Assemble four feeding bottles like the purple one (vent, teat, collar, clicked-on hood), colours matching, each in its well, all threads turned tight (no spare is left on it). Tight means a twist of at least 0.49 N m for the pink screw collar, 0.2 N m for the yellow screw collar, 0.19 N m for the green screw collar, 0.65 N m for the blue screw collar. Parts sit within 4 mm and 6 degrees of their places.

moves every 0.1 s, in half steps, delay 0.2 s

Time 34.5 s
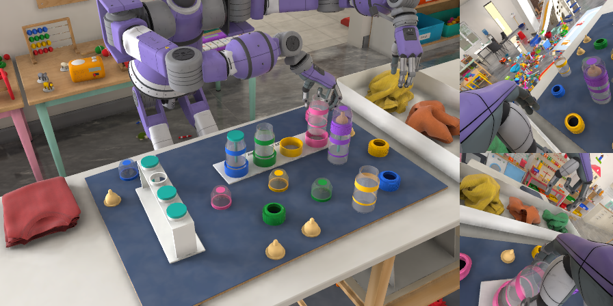C536 R559677546500600500599500487051t515511624i524577625m507578626r490543556e466632520 L615657548500600500496500600068t515495625i524412625m507411625r490459566e579626633

hold
R503514500
R504526502
R503528500
R500526500498500501500
R500524500
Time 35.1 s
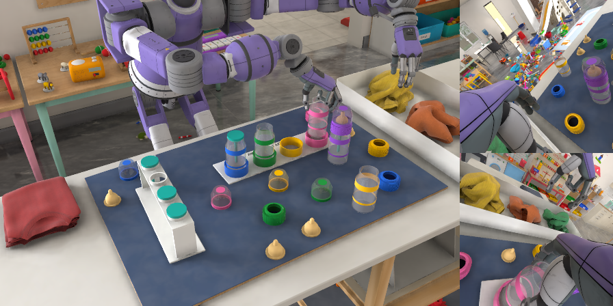C536 R560680546500600500599500487051t515511624i524577625m507578626r490543556e466634520 L615657548500600500496500600068t515495625i524412625m507411625r490459566e579626633

R500524500
R500520500
R500514500
R500508500
hold
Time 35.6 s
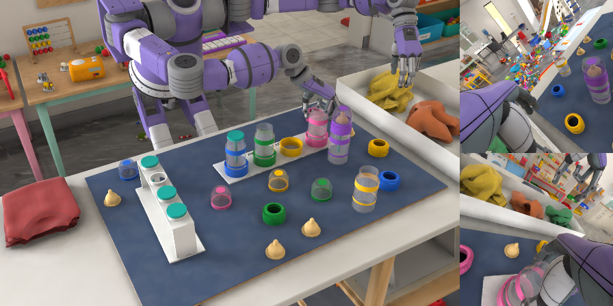C536 R560687546500600499599500487051t515511624i524577625m507578626r490543556e466637521 L615657548500600500496500600068t515495625i524412625m507411625r490459566e579626633

hold
Rt500507500i499497500m500496499
R500500500t500501500i500501500m500500501
Rt500499500m500501500
Rt500499500i500502500m500502500
Rt500498500i500502500m500502500
R500494500t500498500i500503500m500503500
R500470500500506500500t500493500i500510500m500510500r500499504
R499440498500512500500t500491500i500513500m500512499r500497506
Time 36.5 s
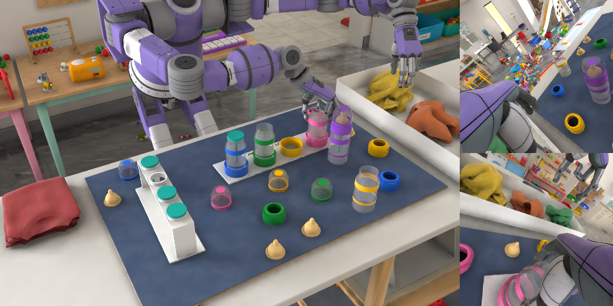C536 R560687546500600499599500487056t515508624i524579625m507580626r490543556e466638521 L615657548500600500496500600068t515495625i524412625m507411625r490459566e579626633

R497410495500518500500t500495500i500510500r500497507e505434497
R488392486500520500500r500499505e500406493
R466400465500520500500r500500504e475426478
R445422439501522502500e453464465
R428456419501522502500e433488454
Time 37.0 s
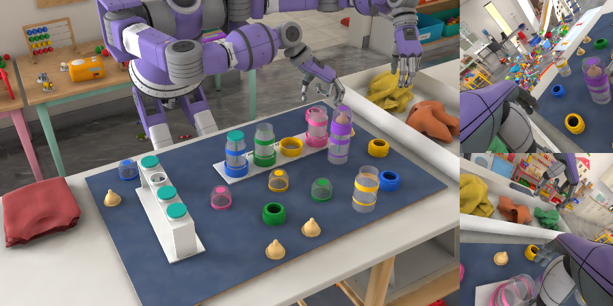C536 R559669545500600499597500475076t515501624i524592625m507592625r490540563e466625519 L615657548500600500496500600068t515495625i524412625m507411625r490459566e579625633

R421484412500520500500r500500501e415496449
R416494408500520500500e408498452
R414500406501520502500e408502460
R414500406501522502500
R419498410500520500500
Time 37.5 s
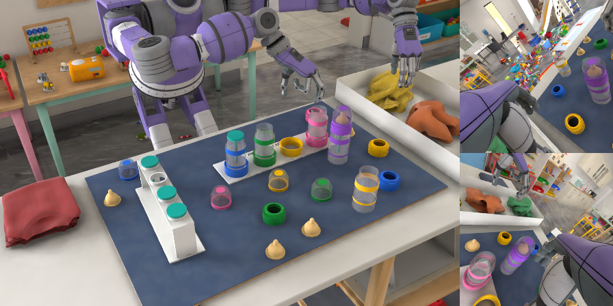C536 R539658524500600500590500457076t515501624i524592625m507592625r490540566e447619508 L615657548500600500496500600068t515495625i524412625m507411625r490459566e579625633

R418498408498520501500
R419500413500520503500e420502488
R430498425501522502500e429496493
R447498442500520500500
R474500470500512500500
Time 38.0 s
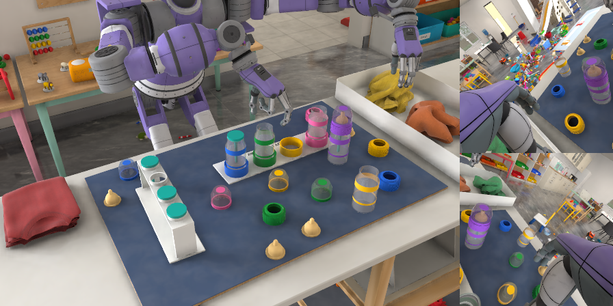C536 R516657499500600500580500440076t515501624i524592625m507592625r490540566e423621501 L615657548500600500496500600068t515495625i524412625m507411625r490459566e579626633

R493502490
hold
hold
hold
B500495500
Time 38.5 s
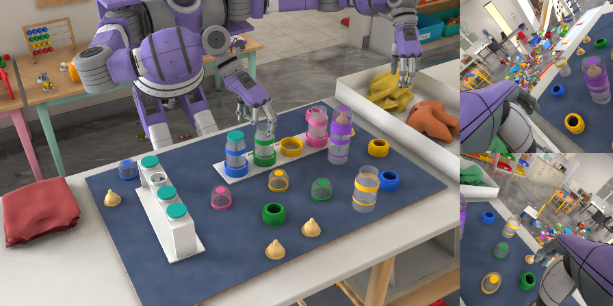C536 R509657491500600500574500432076t515501624i524592625m507592625r490540566e416621501 L615657548500600500496500600068t515495625i524412625m507411625r490459566e579625633

B500488500
B501481500
R494500499500500500500 B501475500
B501470500
B501469500
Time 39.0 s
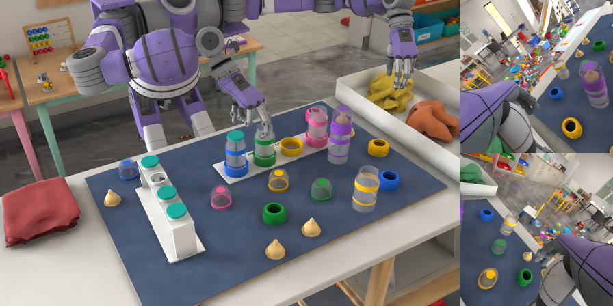C536 R504657489500600500574500432076t515501624i524592625m507592625r490540566e412621499 L610657545500600500496500600068t515495625i524412625m507411625r490459566e575625631

B501470500
B501474500
R503500500 B501479500
B500485500
hold
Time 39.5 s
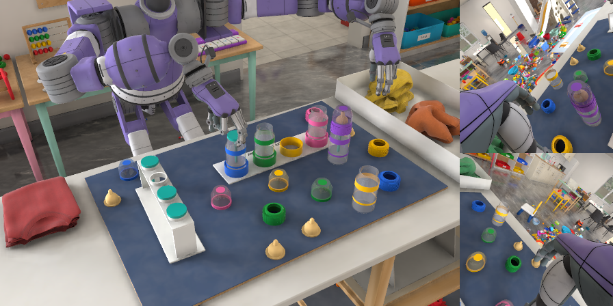C536 R490657481500600500574500432076t515501624i524592625m507592625r490540566e398621491 L596657537500600500496500600068t515495625i524412625m507411625r490459566e561625623

B507499500
B522501500
B536501500
B542501500
B537500500
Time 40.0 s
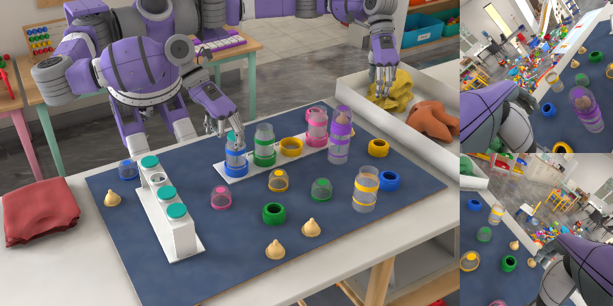C536 R490657475500600500574500432076t515501624i524592625m507592625r490540566e397621486 L596657532500600499496501600068t515495625i524412625m507411625r490459566e559625618

B522500500
hold
hold
hold
hold
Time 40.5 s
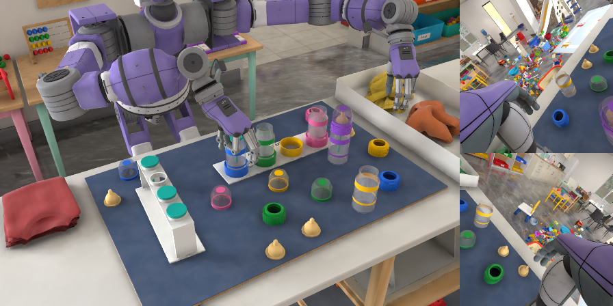C536 R497657463499600500574501432076t515501624i524592625m507592625r490540566e404621472 L603657519500600500496500600068t515495625i524412625m507411625r490459566e567625604

hold
hold
hold
hold
hold
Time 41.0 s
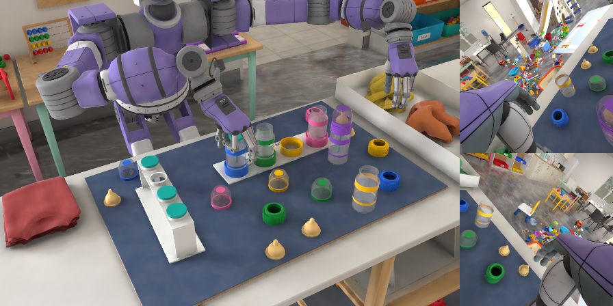C536 R496657463500600500574500432076t515501624i524592625m507592625r490540566e404621473 L602657520500600500496500600068t515495625i524412625m507411625r490459566e566625605

R500498500 L500498500
Re502504499 Le502506499
R500498500e503510498 L500498500e502516496
Re503516498 Le503524493
Re503514498 Le503520493
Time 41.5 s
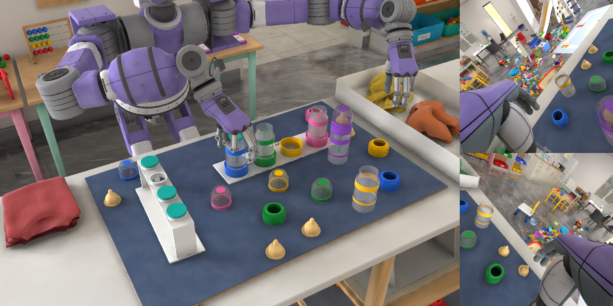C536 R496657463499600500574501432076t515501624i524592625m507592625r490540566e404621473 L602657520500600500496500600068t515495625i524412625m507411625r490459566e566625605

R500502500e503514498 L500502500e502518496
Re503512498 Le502518496
R500500500 L500500500
hold
hold
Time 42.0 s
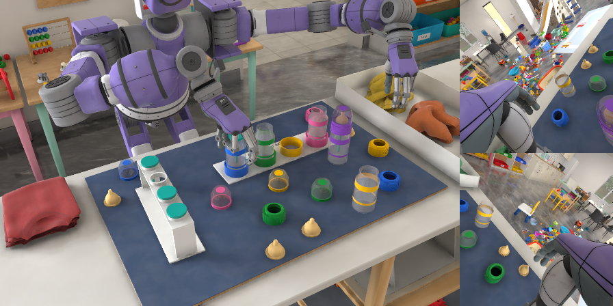C536 R497657463500600500574500432076t515501624i524592625m507592625r490540566e405625472 L602657520500600500496500600068t515495625i524412625m507411625r490459566e567631603

R500502500
hold
hold
R473500490t500506500i500494500m500495500 L474502487500506500500
R442500477 L444504469500514500500
R415500467m500495500 L418504453500518500500
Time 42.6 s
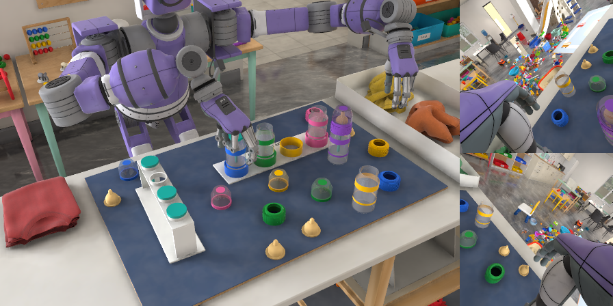C536 R496657463500600500574500433076t515501624i524592625m507592625r490540566e405625472 L602657519500600500496500600068t515495625i524412625m507411625r490459566e567631603

R401502460t500506500i500498500r500500499 L403506446500520500500
R392500458t500501500i500499500r500501500 L395508442500522500500
R392500458i500500501r500500501e402504527 L395508442500522500500
R392500458i500501500r500500501e407500534 L395510442501520502500
R392500458 L395512442501520502500
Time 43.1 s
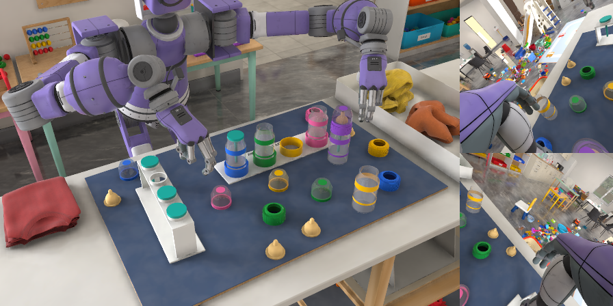C536 R471657453500600500574500432063t515508624i524586625m507587625r490541566e383629475 L577659506500600500515500599068t515495625i524412625m507411625r490459566e567633599

R392502458 L396512443498522501500e498502448
R392500458 L396514443498522501500e495500440
R392500458 L395514442500522500500e491504435
R394502457 L398516442500520500500e487506429
R394500457 L398516442500520500500e481508425
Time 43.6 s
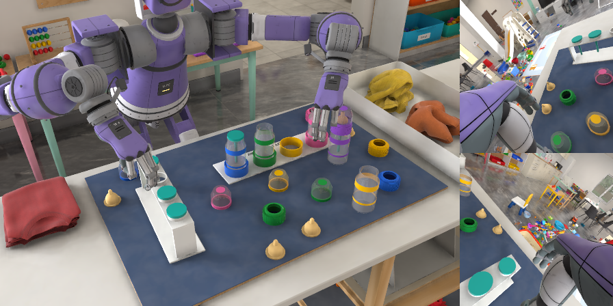C536 R441657442500600500574500433064t515507624i524587625m507587625r490540567e359630486 L548662490500600500534500594068t515495625i524412625m507411625r490459566e567634584

R396498460 L398514442498522501500e475508420
R410500466 L395516442498522501500e470506419
R433502474 L396516443500520500500e463502416
R464500484 L396514443500522500500
R489500495 L395514442498522501500
